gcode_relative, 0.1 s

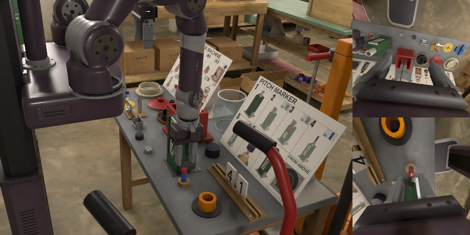R 329 -124 99, -1 0 -100, -100 -2 1, 38. L 290 177 402, 0 0 -100, 0 100 0, 94. Base. Camera -76 -965 743, 35 81 -47, 92 -38 4

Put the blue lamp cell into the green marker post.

T1 G91 G1 X0.1 Y-0.2 Z-0.5
